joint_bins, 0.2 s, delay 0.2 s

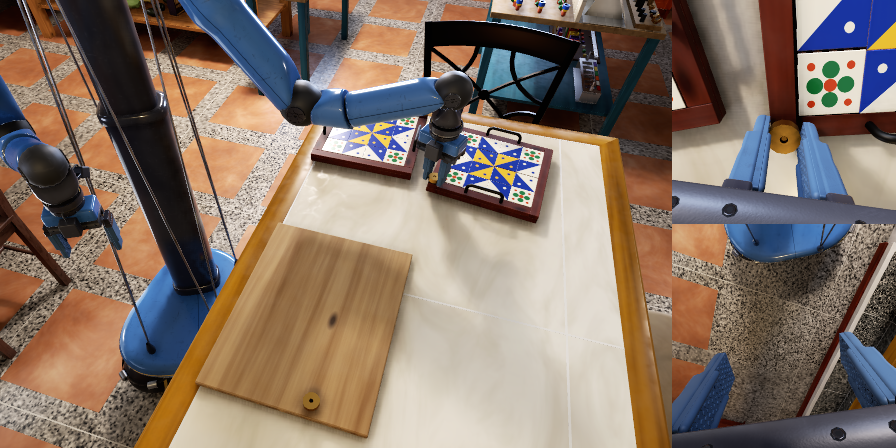R joints -32 -10 125 0 -115 32, 312 -68 1022, 0 0 -100, 0 100 0, 94. L joints 66 31 79 0 -110 -116, 297 699 1065, 0 0 -100, 77 64 0, 26. Torso joints 845. Base. Camera 1035 302 1793, -65 14 -74, 21 98 1

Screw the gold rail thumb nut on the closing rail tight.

128 128 128 128 128 128 255 128 128 128 128 128 128 104 128 128 128 128
